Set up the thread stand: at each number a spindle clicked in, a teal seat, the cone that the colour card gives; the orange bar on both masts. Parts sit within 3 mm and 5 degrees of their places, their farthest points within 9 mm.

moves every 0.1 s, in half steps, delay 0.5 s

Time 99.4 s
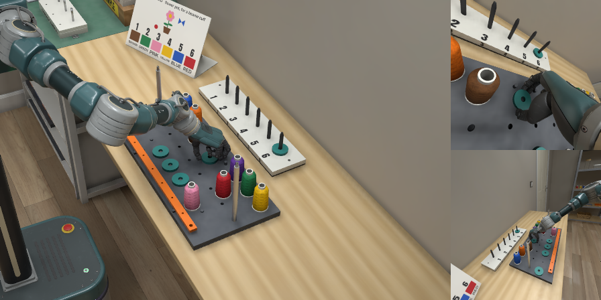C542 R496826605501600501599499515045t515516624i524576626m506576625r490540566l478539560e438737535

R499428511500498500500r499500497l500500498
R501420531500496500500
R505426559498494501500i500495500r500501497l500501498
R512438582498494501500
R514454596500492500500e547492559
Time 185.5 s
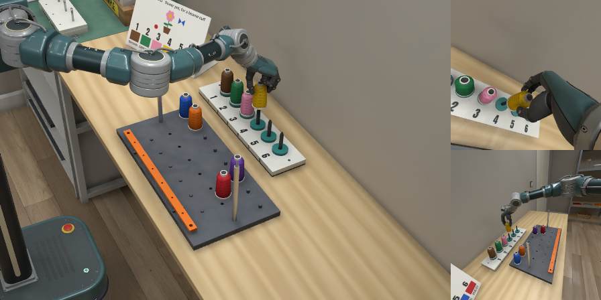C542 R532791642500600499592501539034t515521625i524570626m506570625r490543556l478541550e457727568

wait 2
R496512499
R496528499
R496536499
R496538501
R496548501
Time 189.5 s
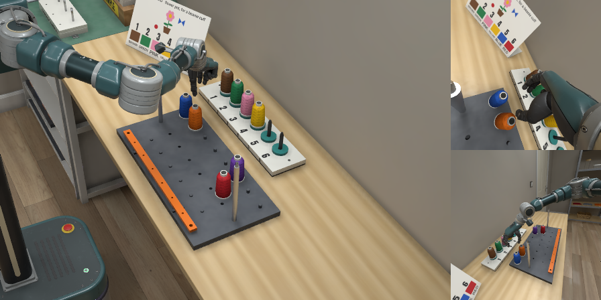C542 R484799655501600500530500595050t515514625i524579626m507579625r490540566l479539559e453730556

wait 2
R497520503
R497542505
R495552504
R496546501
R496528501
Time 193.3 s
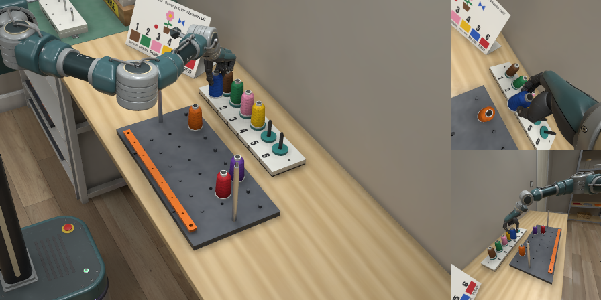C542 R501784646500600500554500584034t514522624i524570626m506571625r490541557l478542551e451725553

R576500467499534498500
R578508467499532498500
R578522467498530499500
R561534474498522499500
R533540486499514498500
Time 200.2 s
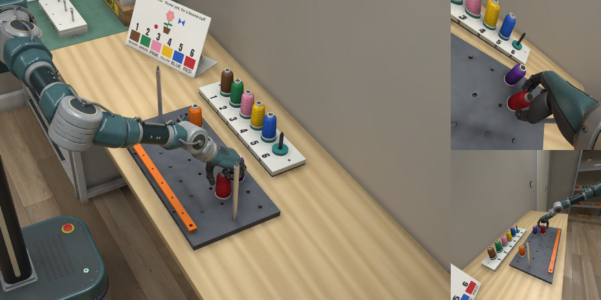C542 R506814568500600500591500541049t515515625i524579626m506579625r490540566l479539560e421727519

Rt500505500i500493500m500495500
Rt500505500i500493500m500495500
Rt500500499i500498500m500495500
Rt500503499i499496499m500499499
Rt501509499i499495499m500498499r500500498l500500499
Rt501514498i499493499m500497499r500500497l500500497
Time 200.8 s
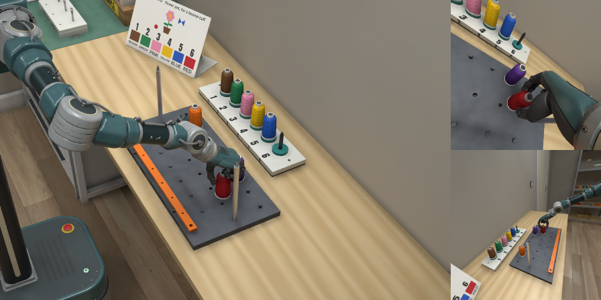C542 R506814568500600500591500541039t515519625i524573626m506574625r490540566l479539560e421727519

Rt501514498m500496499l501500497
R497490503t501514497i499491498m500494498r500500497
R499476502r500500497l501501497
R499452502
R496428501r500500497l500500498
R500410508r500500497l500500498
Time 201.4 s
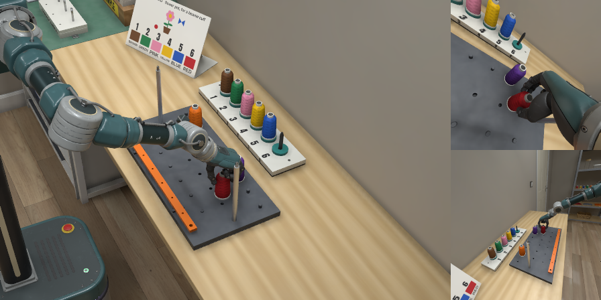C542 R506814568500600500591500541034t515521625i524570626m506571625r490540565l479539559e421727519

R511402517
R530414537r500501497l500501498
R548436557
R563460571
R569478578t502513498r499501499l500501499
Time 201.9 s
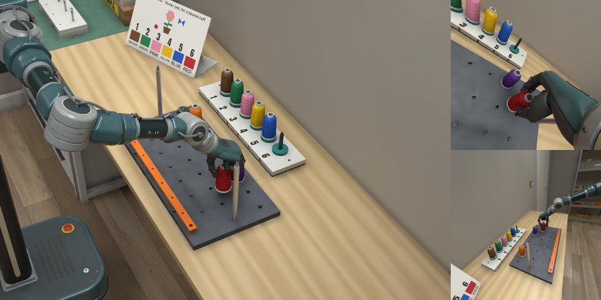C542 R506805568500600500591500541034t515521624i524569626m506570625r490540561l479540555e418725517

R570490581
R568498580
R567502578r500502499l500501499
R567506578e570486590
R567510578e564484596
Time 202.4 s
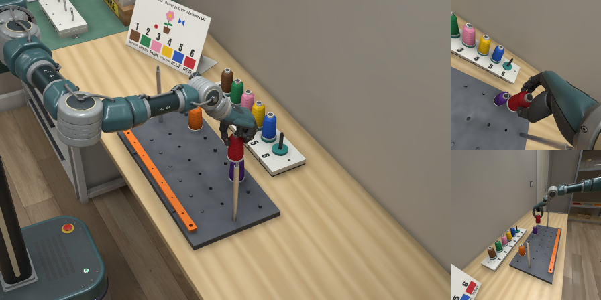C542 R516786579500600500591500541034t515521624i524569626m506570625r491541557l479540552e426725522

R568510576
R554520563
R536524544
R517520522
R502508508
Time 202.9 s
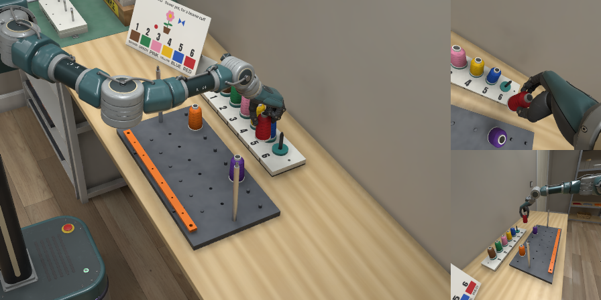C542 R535786601499600500591501541034t515521625i524569626m506570625r490543556l478542551e446726543

hold
R496498501499500498500
hold
hold
hold
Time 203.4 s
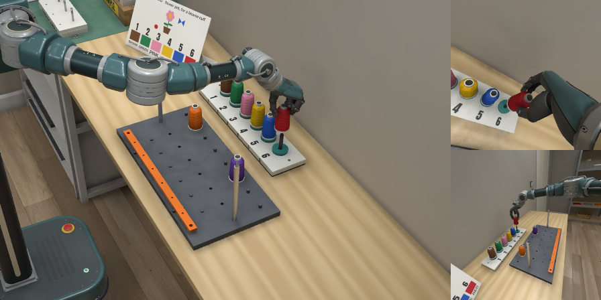C542 R548791615499600500591501541034t515521625i524569626m506570625r490543556l478542550e456729563

hold
R496514499
R496528499
R496536499
R496536501
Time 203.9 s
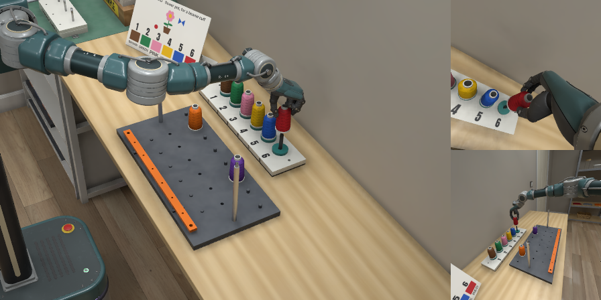C542 R549791615500600500591500541034t515521625i524569626m506570625r490543556l478542550e456729564

R496550501
R496560501
R496554499
R496538501
R496518501e503506516
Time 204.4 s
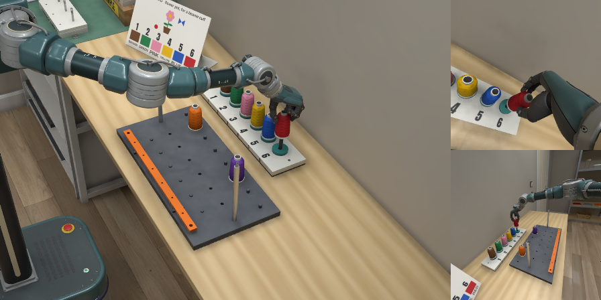C542 R549798615500600500591500541034t515521625i524569626m506570625r490543556l478542550e456732564

Re503500512
R494500502500500500500
hold
Rm500496499
hold
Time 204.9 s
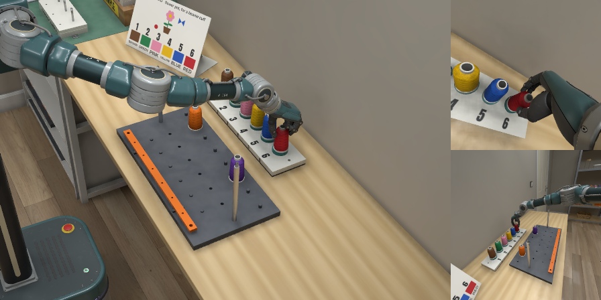C542 R549811615500600500591500541034t515521625i524569626m506570625r490543556l478542550e456739568

hold
Rt501507499i499496499m500498500
R494498500t500499500i500499500m500499500
R494496500i500501500m500501500
R496492501t500498500i500502500m500502500
R496476501t500498500i500502500m500503500
R492456502t500498500i500503500m500503500
R469438509500500500500t500494500i500509500m500507500r500498504l500498503
R443432519t500497500m500505500r500499503l500499503
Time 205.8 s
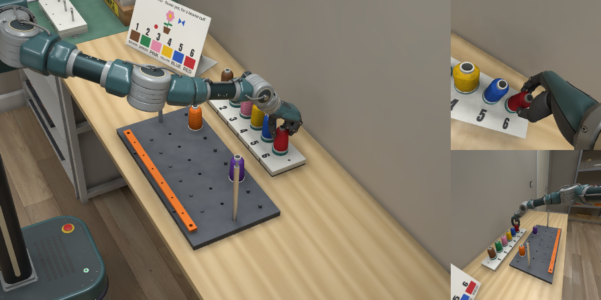C542 R549811615500600501591500541036t515519625i524570626m506571625r490543556l478542550e456738568

R422436525500498500500i499505499r500498507l501498506
R410446529r500500504l501499503
R405454532501498502500r500500504
R402460535r500500502l500500502e483476463
R402462535499496502500r500500502l500500503
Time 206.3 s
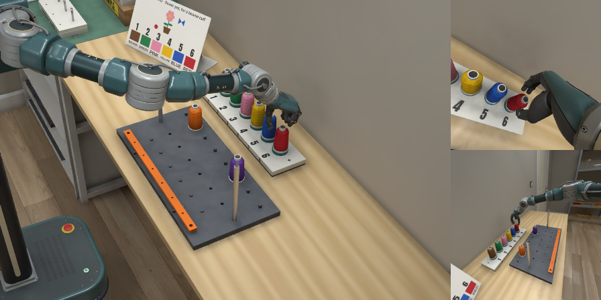C542 R545801616500600500591500541047t515515625i524576626m507577625r490542558l478541552e455734564

R402464535r500500502l500500502
R402466535501496502500r500499502l500500502
R400466536
R400466536500496500500
R400468536498496501500e496484495
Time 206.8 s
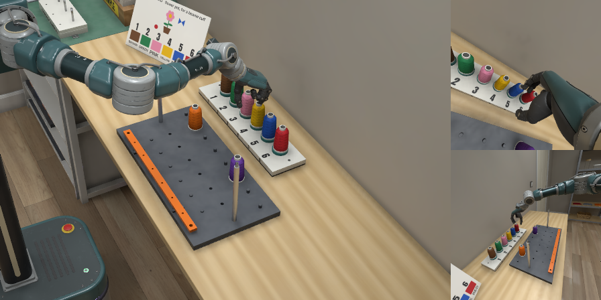C542 R522788624500600501591499542049t515514625i523579625m507578625r490541564l479540557e450725549

R401470533
R402470535499496502500
R400472536
R399472534
R401476533500498500500
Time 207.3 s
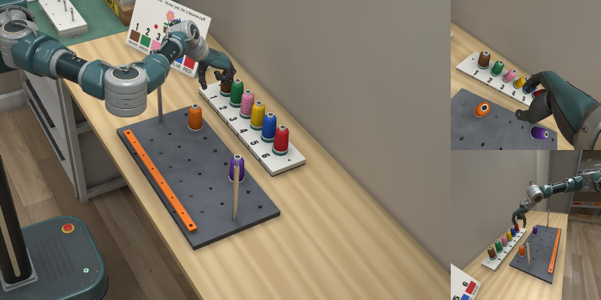C542 R496779634501600501589499545049t515514625i523579625m507578625r490540566l478540559e446722544

R408482534500496500500
R426494526e515486531
R451504517e510492528
R473504508
hold
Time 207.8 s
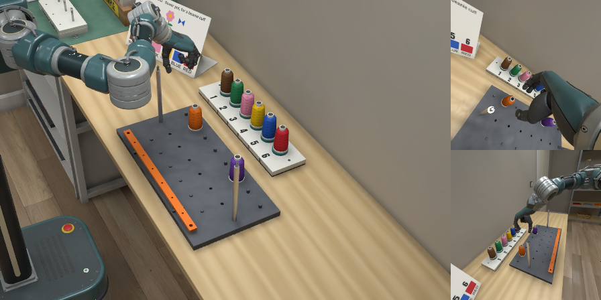C542 R469771643500600500588500547049t515514625i523579625m507578625r490540566l478540559e448719547

hold
hold
R499500502
hold
hold
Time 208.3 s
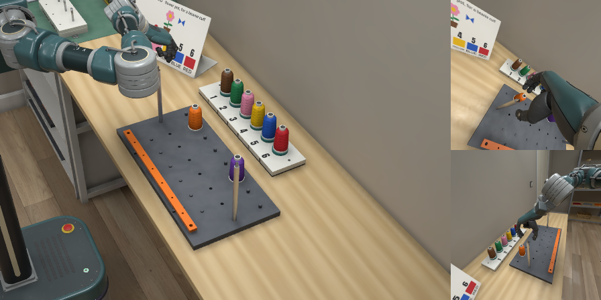C542 R455770648500600500588500548049t515514625i523579625m507578625r490540566l478540559e452717554

hold
Rt500506500i500495500m500494500
Rt500512500i500489500m500489500
Rt500512500i500488500m500488500
Rt500502500i500499500m500499500
Rt501507499i500497500m500496499r500500499l501500499
Rt500501500i500499500m500499500r499500500l501500500
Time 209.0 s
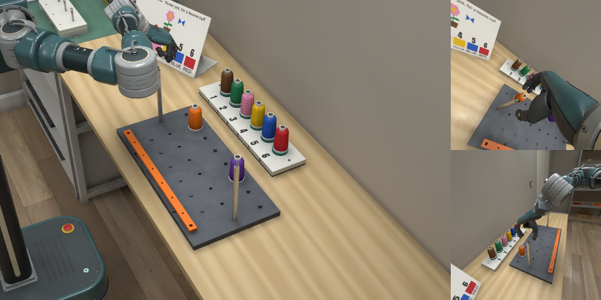C542 R456770648500600500588500548049t515515625i523579625m507578625r490540566l478540559e452717554

Rt501506498i500496499m500495499r500500499
Rt500501500i500498500m500499500r500500501
Rt500502500i500499500m500499500
Rt500506499i500497500m500498499r500500499l500500499
Rt500499500i500501500m499500500r499500500l500499500
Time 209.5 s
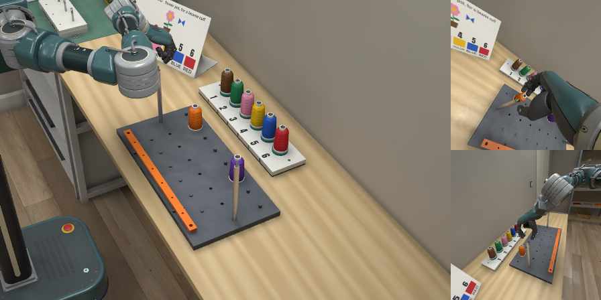C542 R456770648500600500588500548027t515526624i523569625m507568625r490540565l479539559e452717554

Ri500499500r500500501
R497510503m500501501r500500501l500500501
R495528506
R495552506
R497572503
R496582499
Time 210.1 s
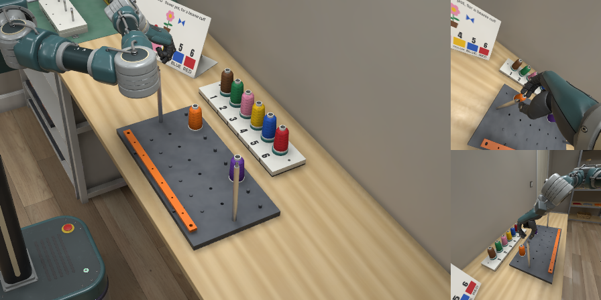C542 R456770648500600500588500548019t515531624i523566625m506564624r490540566l479539559e452717554

R496578499e501532504
R496566499e501524504
R496546501e499524504
R496526501
hold
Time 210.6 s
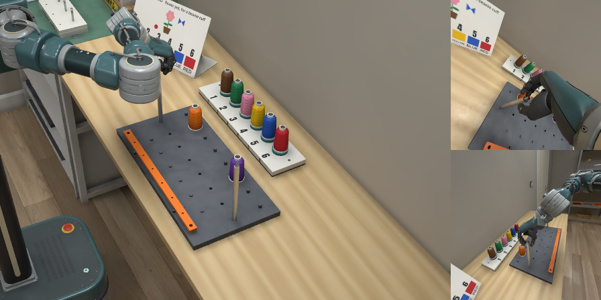C542 R456783649500600500588500548022t515528624i523565625m506565625r490540566l478539560e453722556

hold
hold
hold
hold
hold
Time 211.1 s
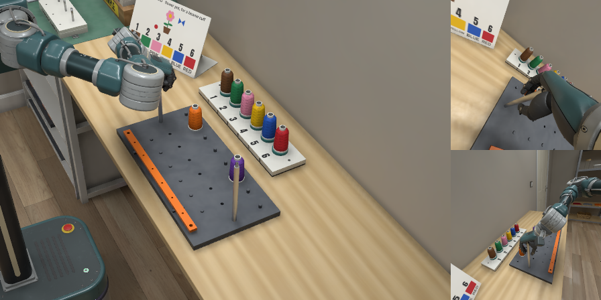C542 R455797648500600500588500548022t515528624i523565625m506565625r490540566l478539560e453730557

Rt500502500i500498500m500497500
Rt500504500i500496500m500495500
Rm500495500
Rt500504500i500496500m500495500
Rt500503500i500496500m500495500
Rt500503500i500496500m500495500
Rt500503500i500496500m500495500
Rt500499500i500496500m500500499
Ri500495500
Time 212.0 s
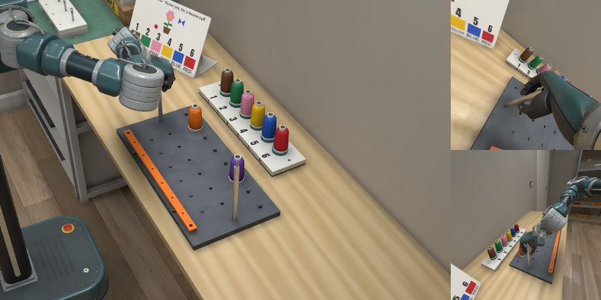C542 R455796648500600500588500548014t515532624i523562625m506560625r490540566l478539560e453730557

Rt500503500i500499500m500497499
Rt500507498i500500499m500495499r500500498l500500498
Rr500500497
R496498501i500499499l501500497
R496484501t500505499r500500497
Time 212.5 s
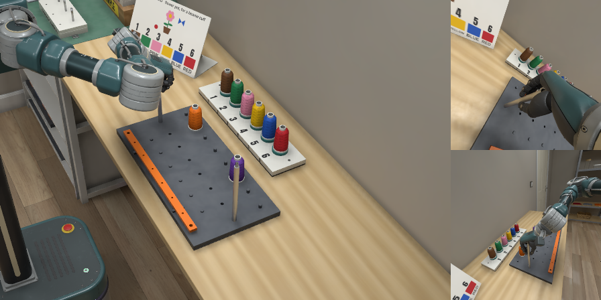C542 R455796648500600500588500548009t515532625i524556626m506557626r490540566l478539560e453730557

R499468504l501501498
R511450516r500501498l500501498
R526440530
R547448553e516470539
R562466569t500506498m499495498r500501499
